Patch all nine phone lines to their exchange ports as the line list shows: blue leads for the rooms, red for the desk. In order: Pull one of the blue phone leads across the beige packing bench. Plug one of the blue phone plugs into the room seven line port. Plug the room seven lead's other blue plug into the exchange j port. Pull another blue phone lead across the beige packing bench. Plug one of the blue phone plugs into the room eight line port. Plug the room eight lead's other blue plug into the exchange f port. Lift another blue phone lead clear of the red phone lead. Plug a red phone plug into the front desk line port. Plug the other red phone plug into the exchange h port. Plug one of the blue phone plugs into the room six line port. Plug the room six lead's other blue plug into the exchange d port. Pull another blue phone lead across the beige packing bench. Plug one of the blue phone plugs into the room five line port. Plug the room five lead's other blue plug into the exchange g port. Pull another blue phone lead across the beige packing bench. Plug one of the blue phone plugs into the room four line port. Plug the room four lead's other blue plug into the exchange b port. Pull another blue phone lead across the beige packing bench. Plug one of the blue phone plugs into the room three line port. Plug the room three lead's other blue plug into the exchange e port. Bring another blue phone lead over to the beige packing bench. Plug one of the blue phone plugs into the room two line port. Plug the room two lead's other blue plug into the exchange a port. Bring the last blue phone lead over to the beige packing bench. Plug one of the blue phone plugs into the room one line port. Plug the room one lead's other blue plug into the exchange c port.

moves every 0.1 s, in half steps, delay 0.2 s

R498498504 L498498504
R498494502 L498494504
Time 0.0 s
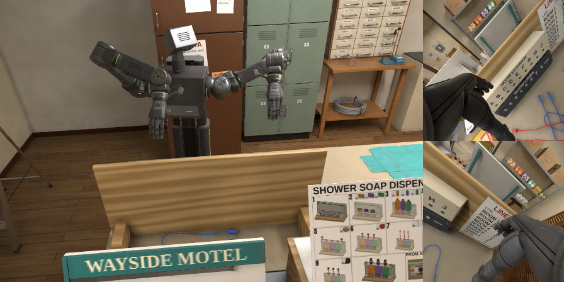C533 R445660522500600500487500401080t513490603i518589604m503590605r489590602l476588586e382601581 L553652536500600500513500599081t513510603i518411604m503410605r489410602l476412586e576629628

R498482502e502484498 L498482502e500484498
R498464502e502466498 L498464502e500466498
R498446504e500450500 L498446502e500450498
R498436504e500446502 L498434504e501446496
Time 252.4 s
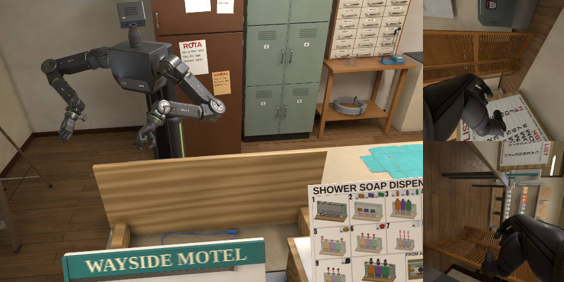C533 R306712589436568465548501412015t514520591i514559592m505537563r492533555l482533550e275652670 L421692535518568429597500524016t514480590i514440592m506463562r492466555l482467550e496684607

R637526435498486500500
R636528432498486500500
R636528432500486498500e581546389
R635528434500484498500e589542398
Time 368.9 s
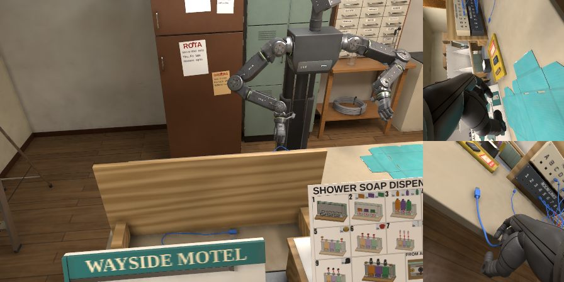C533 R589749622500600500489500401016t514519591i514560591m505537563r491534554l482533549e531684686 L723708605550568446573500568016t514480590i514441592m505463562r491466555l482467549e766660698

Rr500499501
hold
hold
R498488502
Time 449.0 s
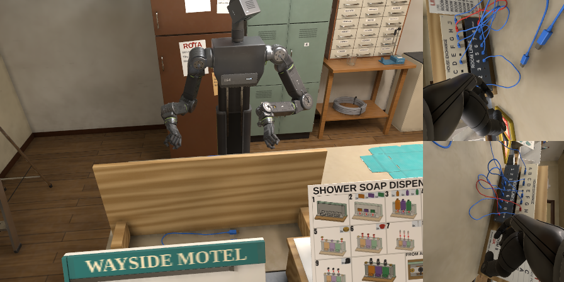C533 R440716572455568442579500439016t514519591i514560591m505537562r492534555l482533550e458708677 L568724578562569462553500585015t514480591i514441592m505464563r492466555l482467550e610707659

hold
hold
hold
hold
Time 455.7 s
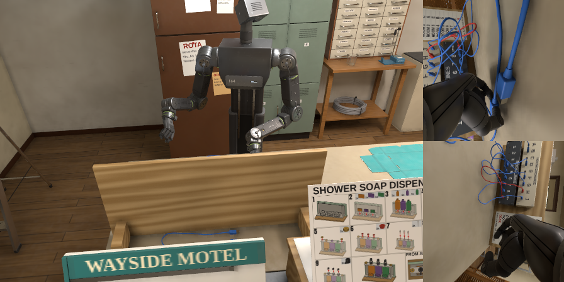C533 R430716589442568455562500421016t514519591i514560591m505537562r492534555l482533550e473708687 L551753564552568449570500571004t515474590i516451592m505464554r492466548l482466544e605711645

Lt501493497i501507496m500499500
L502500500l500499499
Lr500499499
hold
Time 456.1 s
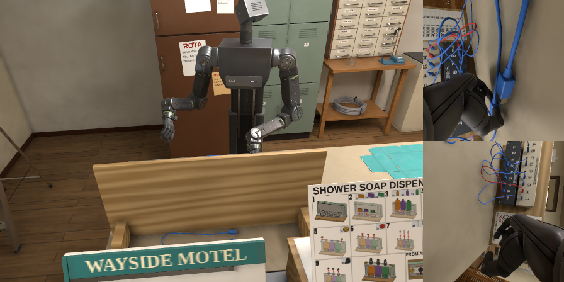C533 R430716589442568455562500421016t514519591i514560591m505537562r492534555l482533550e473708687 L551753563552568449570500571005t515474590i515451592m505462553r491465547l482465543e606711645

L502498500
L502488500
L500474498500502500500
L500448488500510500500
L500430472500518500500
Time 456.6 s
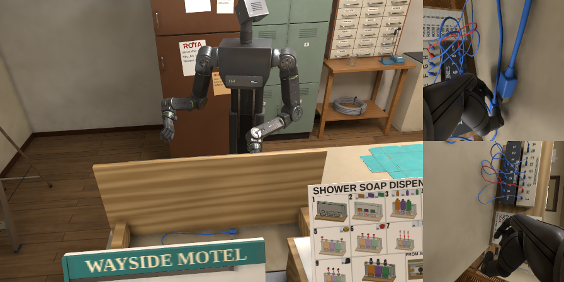C533 R430716589442568455562500421016t514519591i514560591m505537562r492534555l482533550e473708687 L551752563552568449570500571005t515474590i515451592m505462553r492464546l482465542e606711644

L499434445500534500500
L500450423500550500500t501492496i502508495r500499500
L500464407500560500500t501490495i502510494e577456389
L498470401500562502500t501488494i502511493e578440379
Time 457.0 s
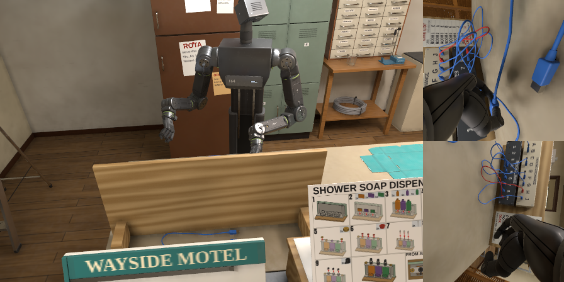C533 R430716589442568455562500421016t514519591i514560591m505537562r492534555l482533550e473708687 L550741555542568440582499558005t515474590i515451592m505462553r492464546l482465542e612709636

L499474397500562502500t501486493i502513492
L501476395500560502500t502483491i504516490
L504480392500552502500t502479488i504519486
L508486392500540502500
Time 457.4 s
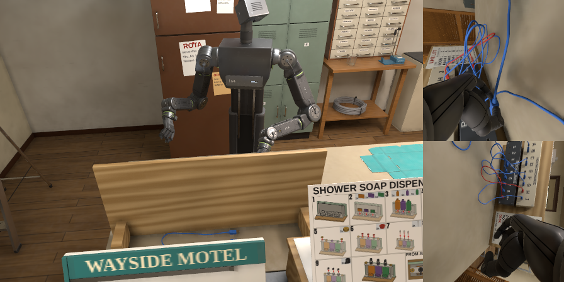C533 R430716589442568455562500421016t514519591i514560591m505537562r492534555l482533550e473708687 L549737537518568429597499524005t515474590i517451592m505462553r492464546l482465542e624698615

L509492396500524502500t503478487i505521485
L510498405t503478486
L507502414502504502500
L506502424
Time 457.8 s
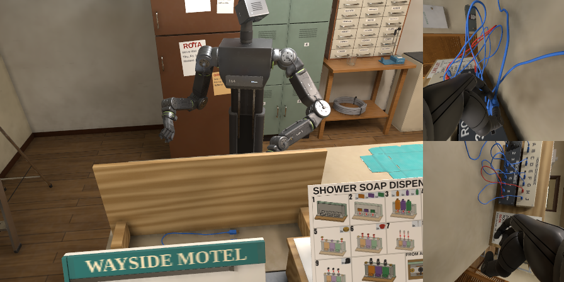C533 R430716589442568455562500421016t514519591i514560591m505537562r492534555l482533550e473708687 L549736519505568427600500506005t514474591i515451592m505462553r492464547l482465542e625686598

L506502440
L505500458
hold
L503498492t502481489i504518488
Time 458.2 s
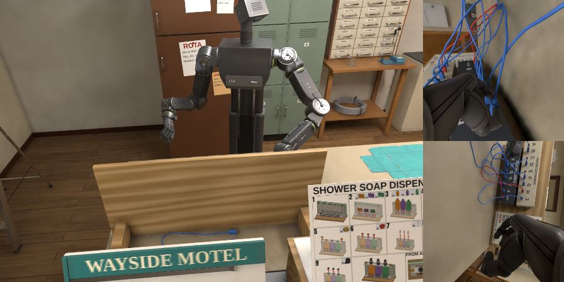C533 R430716589442568455562500421016t514519591i514560591m505537562r492534555l482533550e473708687 L550736508504568427600500506005t515474591i515451592m505462553r492464547l482465542e620679589

Lt501486492i503514491m500500499
Lt501489494i502511493
hold
hold
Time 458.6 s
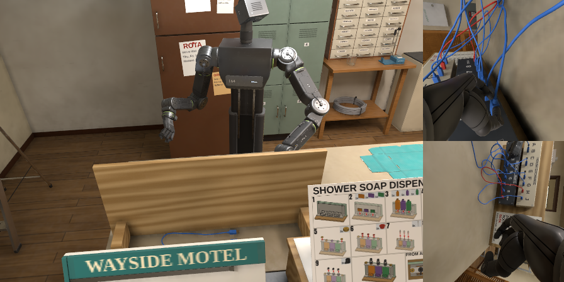C533 R430716589442568455562500421016t514519591i514560591m505537562r492534555l482533550e473708687 L550736506504568427600500506005t515474591i515451592m505462552r492464547l482465542e620679588

hold
L498498504
L497498506
hold
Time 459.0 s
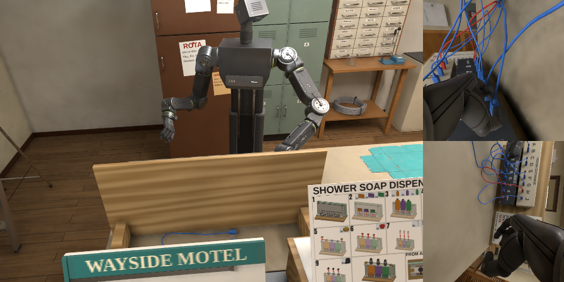C533 R430716589442568455562500421016t514519591i514560591m505537562r492534555l482533550e473708687 L550736506504568427600500506005t515474591i515451592m505462552r492464547l482465542e620679588

hold
hold
hold
hold
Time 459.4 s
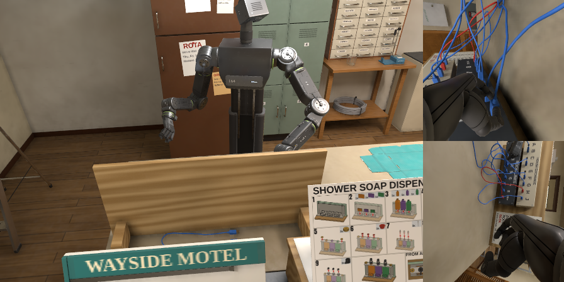C533 R430716589442568455562500421016t514519591i514560591m505537562r492534555l482533550e473708687 L550736507504568427600500506005t515474591i515451592m505462552r492464547l482465542e619679589

hold
hold
hold
hold
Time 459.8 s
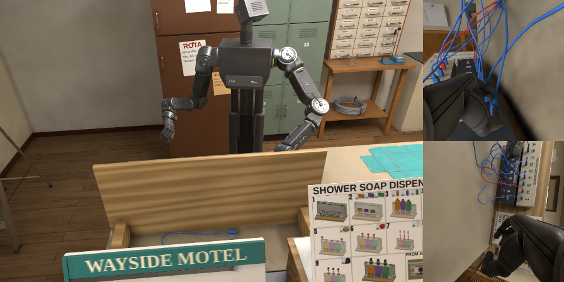C533 R430716589442568455562500421016t514519591i514560591m505537562r492534555l482533550e473708687 L550736507504568427600500506005t515474591i515451592m505462552r492464547l482465542e619679589

hold
hold
hold
hold
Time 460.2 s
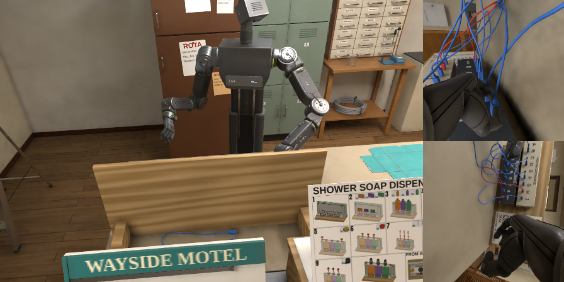C533 R430716589442568455562500421016t514519591i514560591m505537562r492534555l482533550e473708687 L550736507504568427600500506005t515474591i515451592m505462552r492464547l482465542e619679589

hold
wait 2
L500498500500502502500
L500498498503504504500
L503496492505504507500
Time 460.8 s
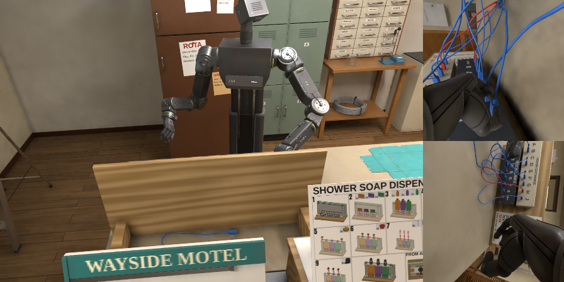C533 R430716589442568455562500421016t514519591i514560591m505537562r492534555l482533550e473708687 L550736507504568427600500506005t515474591i515451592m505462552r492464547l482465542e620679588

L503496490
L503496492m500500501
L501496494
L501498496
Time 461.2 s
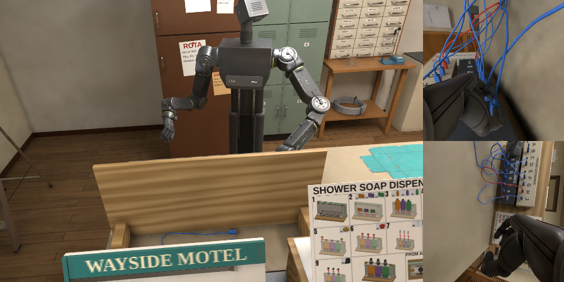C533 R430716589442568455562500421016t514519591i514560591m505537562r492534555l482533550e473708687 L550736505500570428600503504005t515474591i515451592m505462552r492464547l482465542e619674585

L501498494
L501498494
L501498492t501488494i502512493
L501498492t501485493i503514491
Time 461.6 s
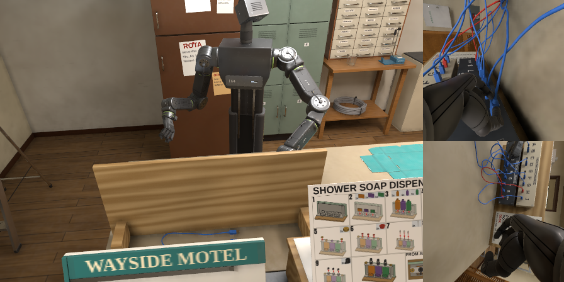C533 R430716589442568455562500421016t514519591i514560591m505537562r492534555l482533550e473708687 L550736504500570428600503504005t515474591i515451592m505462553r492464547l482465542e618673584

L501498490t501483492i502516490
L501498492t501481490i501517488
Lt502479488i503519486
Lt503477486i504521484
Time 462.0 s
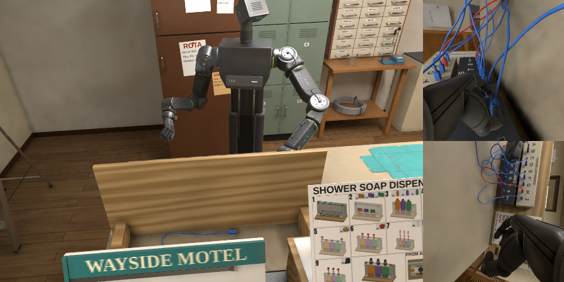C533 R430716589442568455562500421016t514519591i514560591m505537562r492534555l482533550e473708687 L550736503500570429600503504005t515474590i516451592m505462553r492464547l482465542e617671582

L500498502
hold
hold
hold
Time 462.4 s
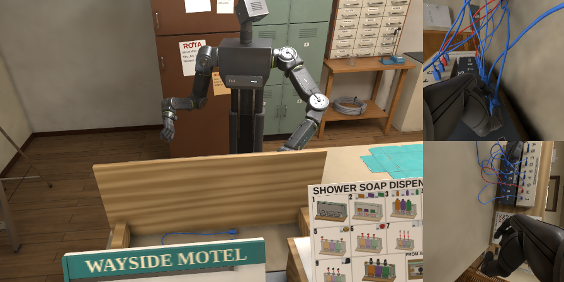C533 R430716589442568455562500421016t514519591i514560591m505537562r492534555l482533550e473708687 L550736503500570428600503504005t515474591i516451592m505462553r492464547l482465542e617672583

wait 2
Lt501487493i502513492
Lt500499500i500502500
L502498502t500501500i500499500
Lt500502500i500498500
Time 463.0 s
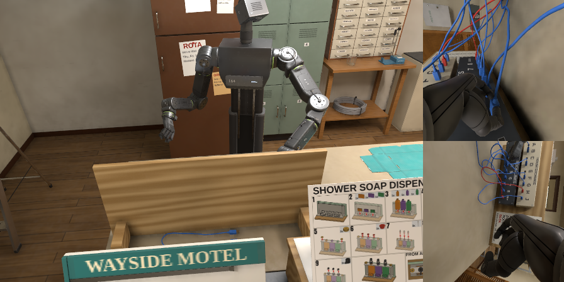C533 R430716589442568455562500421016t514519591i514560591m505537562r492534555l482533550e473708687 L550736503500570429600503504005t515474591i516451592m505462553r492464547l482465542e617672583

Lt500502500i500497500
Lt500503500i500497500
Lt500503500
Lt499500500i499497500m500501503r500501502l500501502
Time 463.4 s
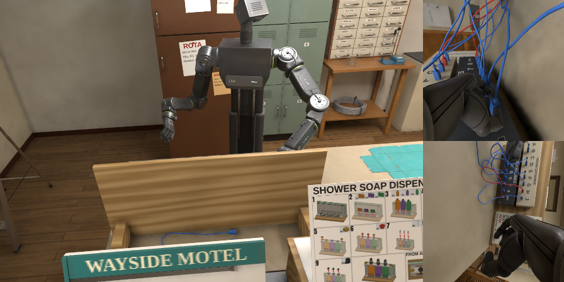C533 R430716589442568455562500421016t514519591i514560591m505537562r492534555l482533550e473708687 L550736502500570429600503504009t515477591i516448593m505462553r492464547l482465542e618672583

L499498508t500498500i499498499m500501506r500501503
L498500516i499499499m500502506r500502506l501502505
L497502524m500501506r500500504l500501503
L500502530m500500504r500500502
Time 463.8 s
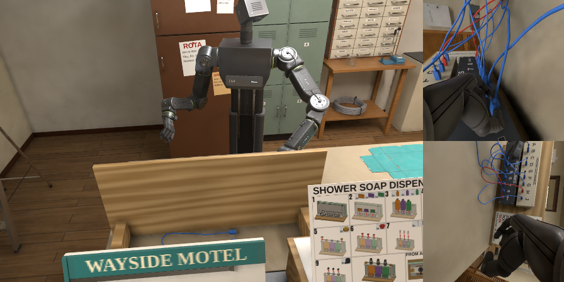C533 R430716589442568455562500421016t514519591i514560591m505537562r492534555l482533550e473708687 L550736503500570429600503504009t515476591i515445592m505463558r492465550l482466545e618673584

L500502528r500500502l500501502
L501500520l501501502
Lm500500501l501501502
Lr500500502
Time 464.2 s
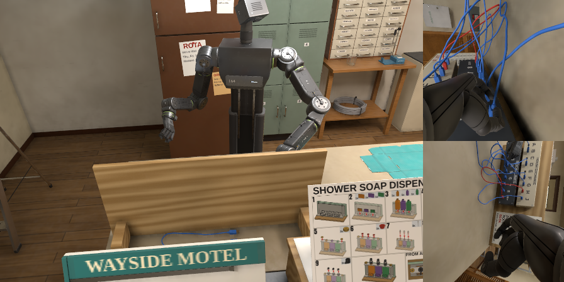C533 R430716589442568455562500421016t514519591i514560591m505537562r492534555l482533550e473708687 L550737508500570429600503504009t515476591i515445592m505463561r492465553l482467548e621676587

Lt500496500i501505500r500501502l500500501
hold
Lt500496500i501505500
Li500504500
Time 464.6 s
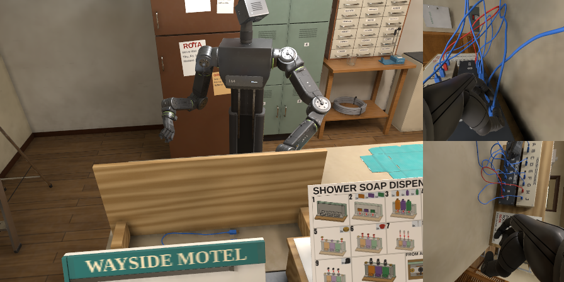C533 R430716589442568455562500421016t514519591i514560591m505537562r492534555l482533550e473708687 L550737508500570429600503504005t515473591i515449592m505464562r492466555l482468549e621677588

hold
Lt500499500
Lt500501499i500501499
Lt500496497i501506497m500500499r500500499
L500498500t500499500i500501500m500500501r499500500
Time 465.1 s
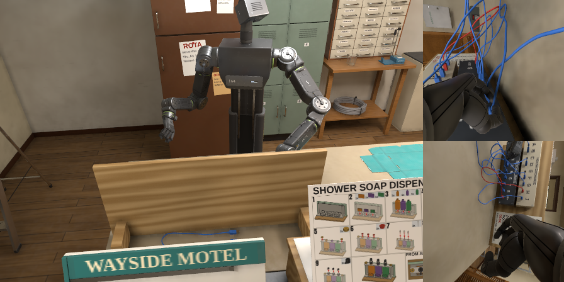C533 R430716589442568455562500421016t514519591i514560591m505537562r492534555l482533550e473708687 L550737508500570429600503504000t515471591i515452592m505464562r492466555l482468550e621677588

L501498492t500496498i501504498m500500499r500500499
L500498486t500495498i501504498m500500497r500500497l501500498
L500498482t500497499i500503499m500500497
L501498480i500503499m500500497
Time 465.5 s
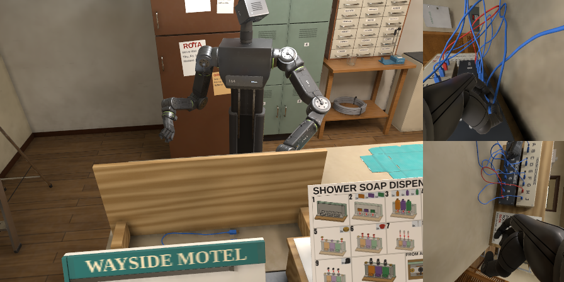C533 R430716589442568455562500421016t514519591i514560591m505537562r492534555l482533550e473708687 L550737507500570429600503504000t516469589i516455590m505464561r492466554l482468549e620676586

L503498476t499496499i500504498m500500497r500500498l500500498
L503498480t500495499i501505498r500500498
L504496482t499496499i501504499m500500497r500500498l500500498
Lt499495499i501505499r500500498l500499498
